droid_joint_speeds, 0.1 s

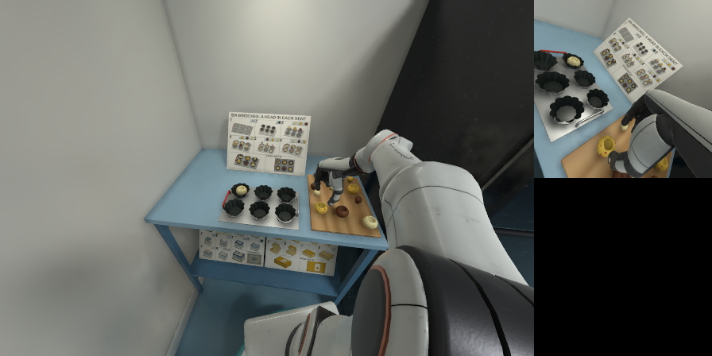R joints 36 -15 122 18 59 -78, 472 -162 964, 0 1 -100, 99 16 0, 40, tips 21 24 176, 21 109 178, 9 62 105, -14 57 94, -30 55 84. Torso joints 363. Base. Head -10 39. Camera 25 141 1441, 76 -14 -63, -17 -98 0

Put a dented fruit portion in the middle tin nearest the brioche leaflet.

[0.01, 0.02, 0.14, 0.12, -0.15, -0.08, 0.70, 0.000, 0.000, 0.000, 0.000, 0.000, 0.000, 0.000, 0.000, 0.000, 0.000, 0.000, 0.000, 0.000, 0.000, 0.000, -0.001, 0.000, 0.000, 0.00, 0.00, 0.00]
